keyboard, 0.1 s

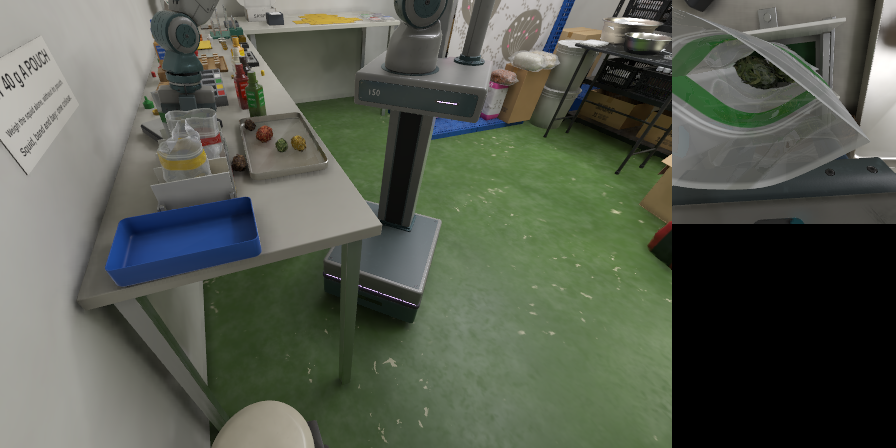R -339 340 694, -9 99 -8, 94 11 33, 62. Base. Camera 1236, 0 66 75, 100 0 0

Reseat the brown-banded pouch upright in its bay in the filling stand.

> x4
